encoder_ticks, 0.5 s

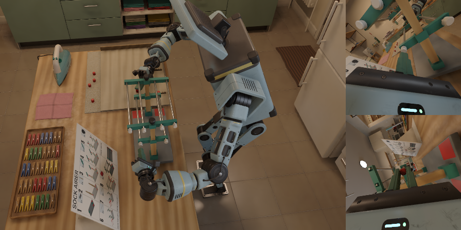R joints 76 51 -72 116 -82 3 63, 503 -47 162, 44 90 -8, -17 -1 -99, 17. L joints 50 44 -2 72 -52 95 -130, 507 355 158, 11 -99 -7, -65 -2 -76, 0. Torso joints 418. Base. Camera 478 1202 1384, -9 -65 -76, -99 11 2
2909,2626,1227,3370,1117,2087,2760,17,2621,2552,2021,2867,1461,3134,567,0,418,0,0,2048

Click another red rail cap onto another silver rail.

2983,2602,1145,3343,1038,2046,2865,0,2610,2541,2018,2903,1455,3105,581,0,417,0,0,2048
